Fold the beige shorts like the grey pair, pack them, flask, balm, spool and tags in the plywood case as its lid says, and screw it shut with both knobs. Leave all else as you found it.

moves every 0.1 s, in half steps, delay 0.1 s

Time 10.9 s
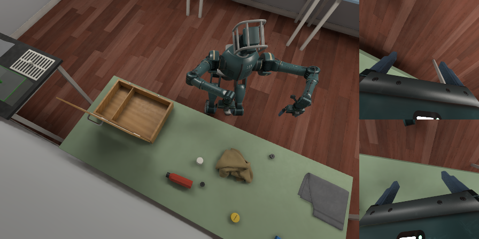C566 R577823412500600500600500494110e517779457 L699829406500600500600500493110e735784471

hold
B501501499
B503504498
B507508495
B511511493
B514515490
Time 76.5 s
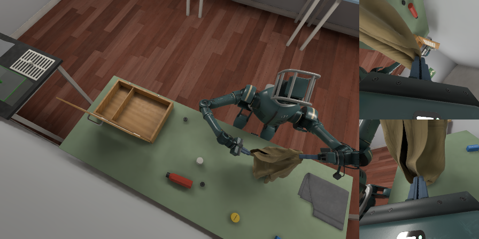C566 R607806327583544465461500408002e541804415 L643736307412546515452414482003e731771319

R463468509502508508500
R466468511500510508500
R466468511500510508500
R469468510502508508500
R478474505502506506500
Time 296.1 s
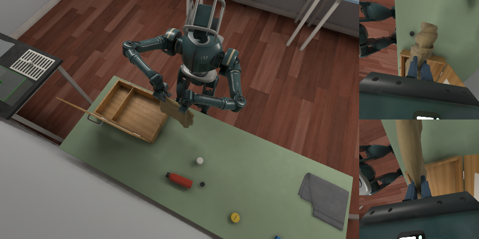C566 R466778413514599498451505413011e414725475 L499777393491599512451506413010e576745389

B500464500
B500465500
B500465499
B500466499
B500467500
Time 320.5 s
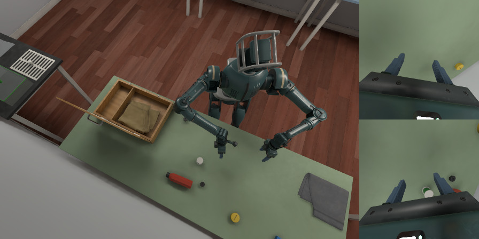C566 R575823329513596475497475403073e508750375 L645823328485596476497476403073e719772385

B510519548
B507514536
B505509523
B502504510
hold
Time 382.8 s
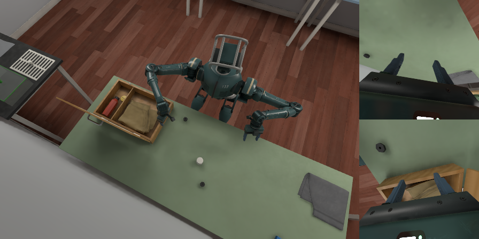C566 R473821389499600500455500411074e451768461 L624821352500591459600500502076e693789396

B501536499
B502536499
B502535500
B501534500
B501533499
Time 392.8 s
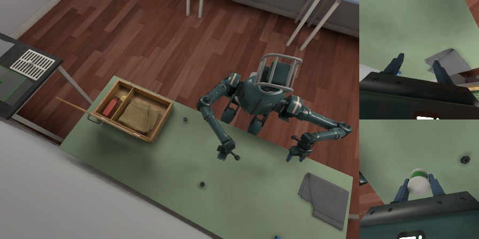C566 R566820329500600500455500411047e535766398 L685821318500591459600500500076e755789361

B496515482
B495519477
B494522473
B493526469
B492529466
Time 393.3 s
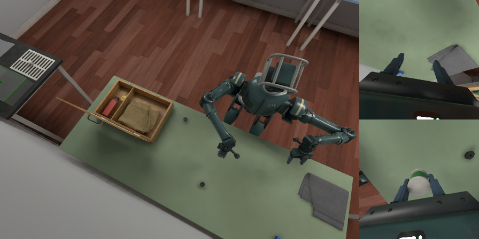C566 R567820333500600499448500415047e543766405 L685821313497591459600500492076e759789348

B491531462
B490533460
B490535457
B490537456
B490538455
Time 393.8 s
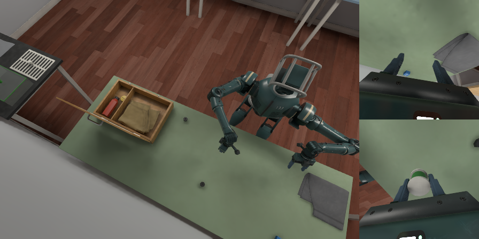C566 R571820342500600499436500424047e558766417 L684821304490591460597500477076e763789327

B490538455
B491538455
B491537455
B491535456
B490534459
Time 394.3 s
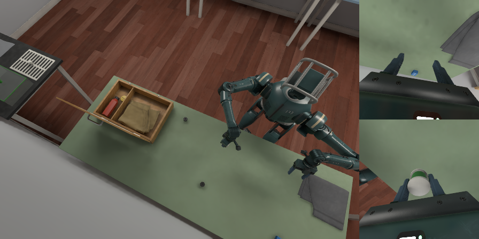C566 R576820350500600499423500436047e577766426 L682821293484591463592500460076e762789302

B491532462
B492529465
B493526468
B493523472
B494520477
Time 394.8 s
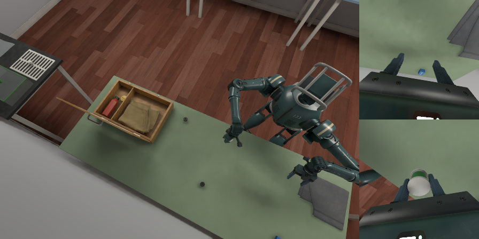C566 R581820356500600499415500447047e592766432 L678821285479591465585500448076e760789284

B496516481
B497511486
B498507491
hold
hold
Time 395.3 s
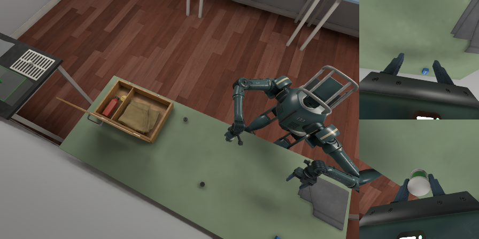C566 R584820358500600499412500452047e597766433 L676821282477591467582500443076e758789277

hold
hold
hold
L498504486
L493508471
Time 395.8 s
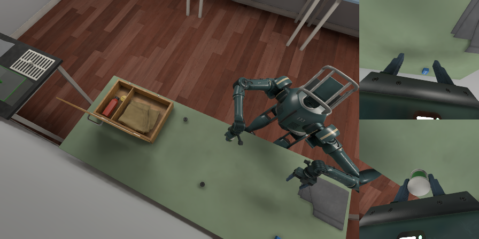C566 R583820358500600499412500452047e597766433 L676821281477591466582500443076e758789278

L488514455
L486518442
L484522429
L483522426
L481522424
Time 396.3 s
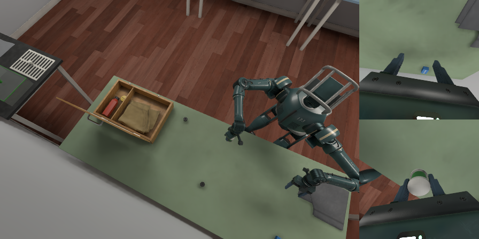C566 R584820358500600499412500452047e597766433 L672826266477591467582500443076e758790278

L481522424
L481522424
L481522424
L481524424
L481524424
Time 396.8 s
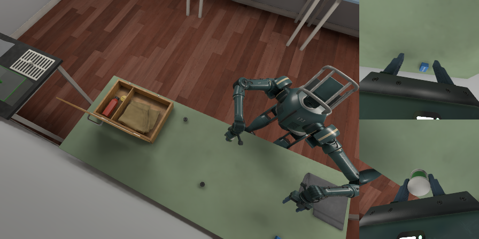C566 R583820358500600499412500452047e597766433 L667832243477591467582500443076e753791275

L481522424500500500500
L481522424
L481522426
L481522426
L481522424
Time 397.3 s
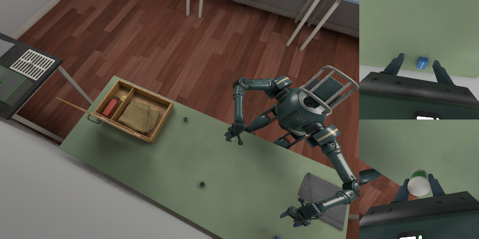C566 R583820358500600499412500452047e597766433 L662838224477592467582500443076e742793272

L481524426e448502489
L480522431
L482516436501500502500
L486514450
L489510466
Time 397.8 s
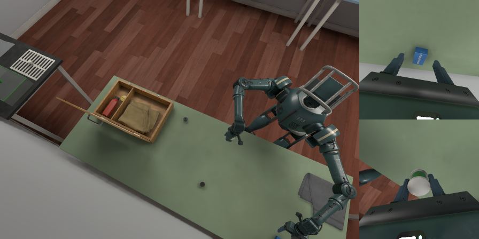C566 R583820358500600499412500452047e597766433 L658844205477592467582500443076e727794270

L493506483
hold
hold
hold
L499506496
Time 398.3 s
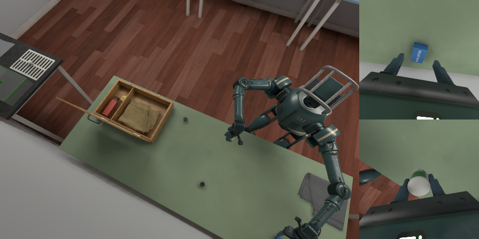C566 R583820358500600499412500452047e597766433 L656845202477591467582500443076e725795270

L496514493500500500496
L493522490
L489528487500500500496
L488534483
L488536481
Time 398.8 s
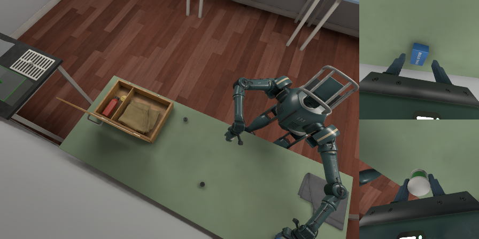C566 R583820358500600499412500452047e597766433 L654852198477591467582500443069e719797270

L488536483
L489534485500498500497
L490524488
L494516494
L499508496
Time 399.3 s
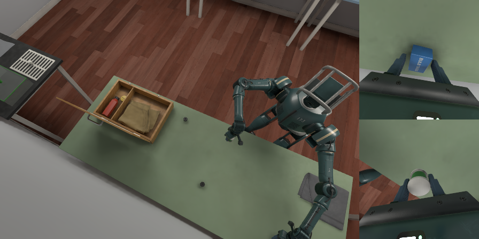C566 R583820358500600499412500452047e597766433 L652859194477591467583500444066e710801272

hold
hold
L500500500
L500500500498500501497
hold
L502500499500500500497
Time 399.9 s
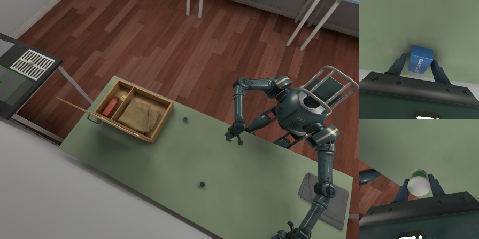C566 R583820358500600499412500452047e597766433 L652859194477591466583500444063e710801272

hold
L498500501500500500497
hold
L500500500500500500497
hold
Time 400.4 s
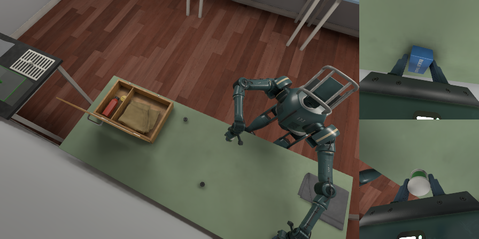C566 R583820358500600499412500452047e597766433 L652859194477591466583500444054e710801272

L500500500500500500497
hold
L500500500500500500497
hold
L500500500500500500497
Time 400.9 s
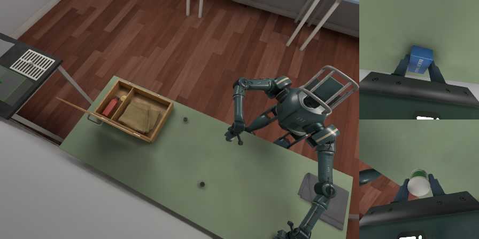C566 R583820358500600499412500452047e597766433 L652860194477591466583500444048e710801272

hold
L500500500500500500497
hold
hold
hold
L503482501
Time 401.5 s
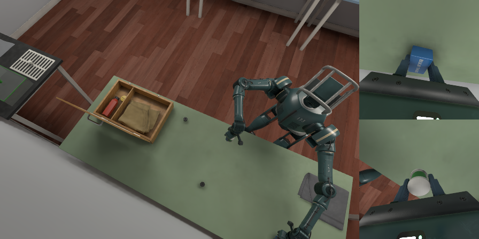C566 R583820358500600499412500452047e597766433 L652859194477591466583500444044e710801272

L504462505
L506444513
L508434520502504499500
L507434529502512499500e544470495
L506442538500522500500e548472493
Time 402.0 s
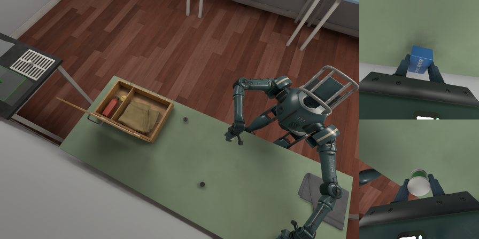C566 R583820358500600499412500452047e597766433 L653847198476591467581500442044e719795270

L507450550500528500500
L506454559500532500500
L506458565500532500500
L506462572500532500500
L504466574500532500500
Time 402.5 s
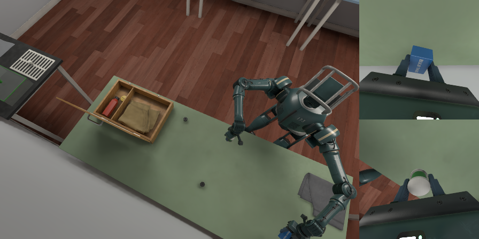C566 R583820358500600499412500452047e597766433 L655834213469591474563500422044e735791271

L505472576502530499500
L504478574502530499500
L503484570500532500500
L503488568500532500500
L500490567502532499500
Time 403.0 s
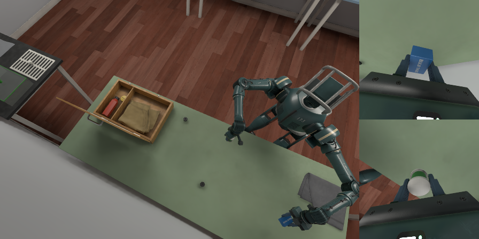C566 R583820358500600499412500452047e597766433 L656828234463591484537499407044e745791273

L498490566502532499500
L496490566502530499500
L496490566501530502500
L494492567501532502500
L492492568500532500500
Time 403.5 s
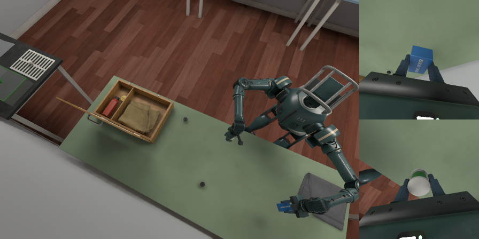C566 R583820358500600499412500452047e597766433 L655825252459591496508500400044e748790274

L489492566502530499500
L487492567502530499500
L485492567500532500500
L485494567500532500500
L484494568500530500500e482494495
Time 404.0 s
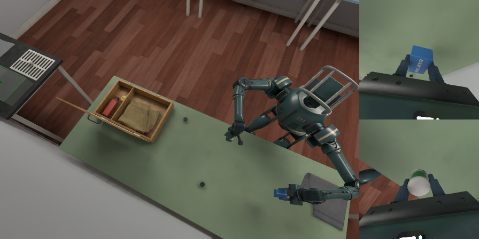C566 R583820358500600499412500452047e597766433 L652823271460591509478500402044e746790273

Re500496500 L481494567500530500500e477492495
L479494567500532500500
L479496567502532499500
L477496568502530499500
L477496568500530500500
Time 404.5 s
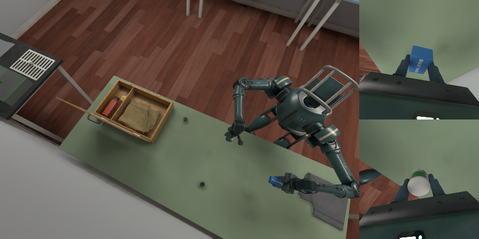C566 R583820358500600499412500452047e597766433 L647821289465591520451501413044e737790271

L475496567501532502500
L473496567501532502500
Re502500499 L473496567500530500500e444494496
L471496568500530500500e439490500
L470498566502530499500
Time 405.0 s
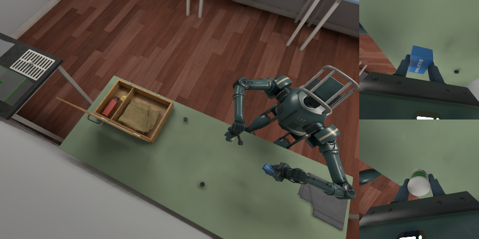C566 R583821358500600500412500452047e597766433 L639821308472592529427500431044e722789270

L470498564502528499500
L472498557501526502500
L478500545501520502500
L486500529500514500500
L492500515500508500500
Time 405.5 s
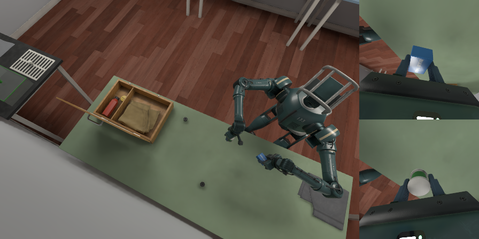C566 R583820358500600499412500452047e597765433 L632820323480591536413500450044e708789272

hold
hold
hold
B500498503
B501495512
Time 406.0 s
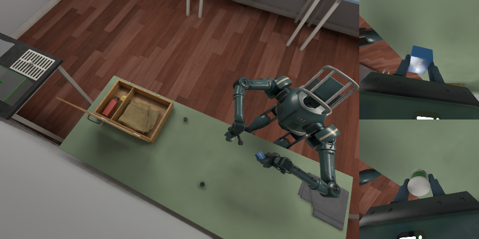C566 R584820358500600499413500451047e597765433 L632820324480591536412500452044e707789272

B501489525
B502484538
B502479549
B503475559
B504471566
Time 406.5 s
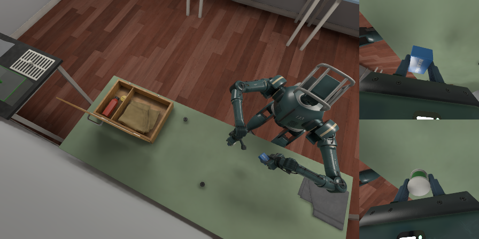C566 R586820347500600500421500438047e588765423 L639820321475591532421500439044e722789281

B504469571
B504468574
B505469574
B505470572
B504471567
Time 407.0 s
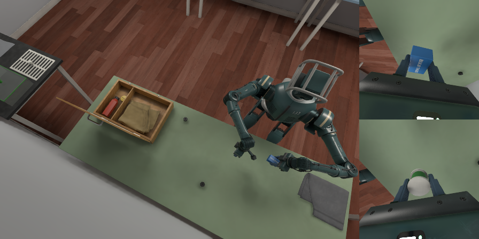C566 R595820328500600500441500419047e576765402 L653820318467591524441500419044e744789303

B503474560
B503478552
B502483541
B501488529
B501493516
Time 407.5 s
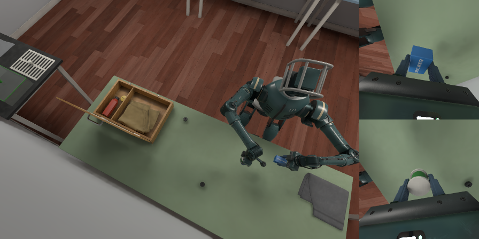C566 R604820318500600500457500410047e572765387 L663820319463591518457500410044e755789320

hold
B500499499
B500498499
B500496500
B500495500
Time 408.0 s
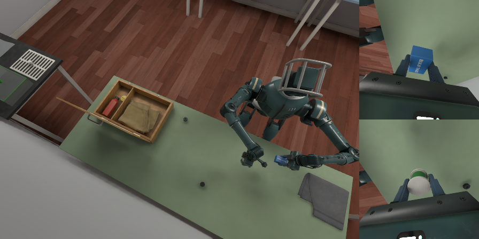C566 R603820318500600500458500409047e571765386 L662820319463591518457500410044e754789321

B500493500
B500491500
B500490500
B500489500
B500488500
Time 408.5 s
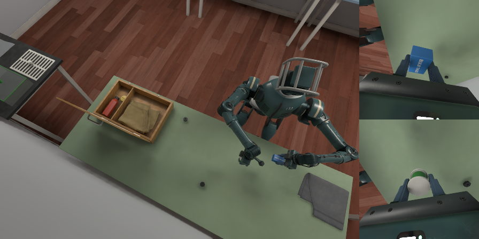C566 R599820320500600500458500409047e566765389 L658820321463591518457500410044e750789323

B499487500
B499485500
B500484500
B500483500
B500481500
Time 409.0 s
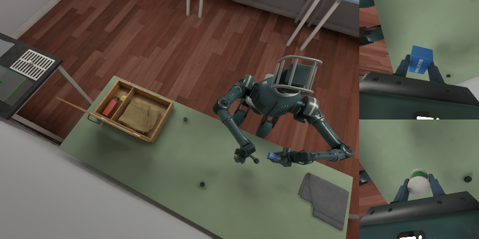C566 R591820324500600500457500409047e559765392 L650820325463591518457500410044e742789327

B500480500
B500479500
B500478500
B500477500
B500475500
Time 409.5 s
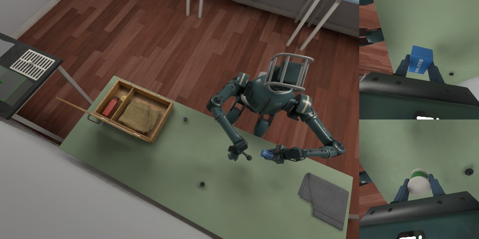C566 R581820329500600500458500409047e548765397 L640820330463591518457500410044e731789332

B500474500
B500473500
B500473500
B500472500
B500470500
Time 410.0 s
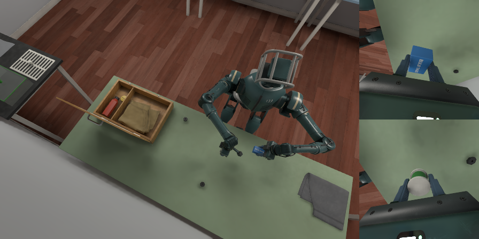C566 R567820335500600500458500409047e535765404 L626820336463591518457500410044e718789338

B500469500
B500468500
B500468500
B499467500
B499466500
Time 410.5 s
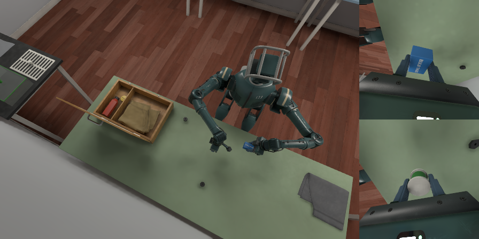C566 R551820343500600500458500409047e519765411 L610820344463591518457500410044e702789346

B500465500
B500464500
B500464500
B500463500
B500463500
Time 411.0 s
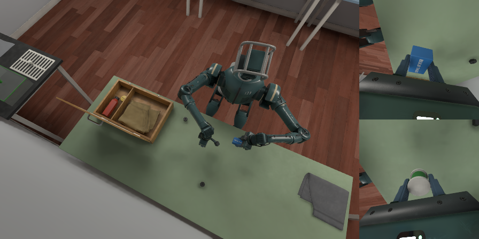C566 R533820351500600500458500409047e501765420 L592820352463591518457500410044e684789354

B500462500
B500462500
B500461500
B499461500
B499460500
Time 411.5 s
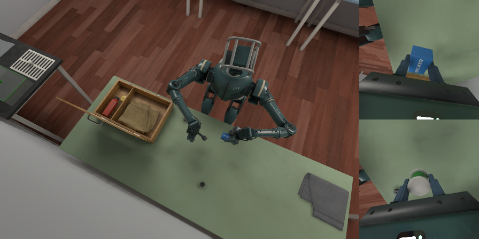C566 R514820360500600500458500409047e481765429 L573820361463591518457500410044e665789364

B500460500
B500460500
B500460500
B500459500
B500459500
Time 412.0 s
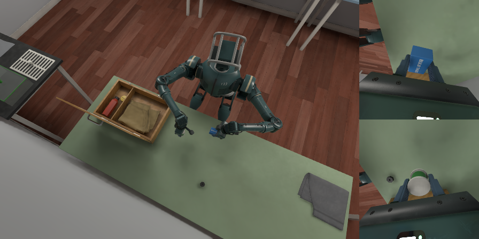C566 R494820370500600500458500409047e461765439 L553820371463591518457500410044e645789373

B500459499
B500459499
B500460500
B499460500
B499459500
